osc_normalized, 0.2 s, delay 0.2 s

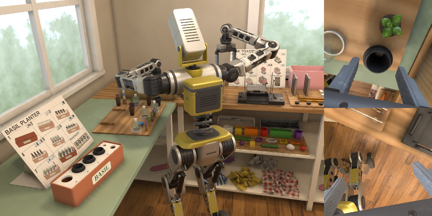R 281 -350 1116, 0 0 -100, 0 -100 0, 110. L 473 56 918, 0 0 -100, 84 -55 -1, 61. Base. Camera -1264 641 1583, 87 -31 -39, -35 -93 -6

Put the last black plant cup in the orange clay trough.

[0.000, 0.000, 0.000, 0.000, 0.000, 0.000, -1.00, 0.000, -0.001, -0.036, 0.000, 0.000, 0.000, -0.11, 0.000, 0.000, 0.000]
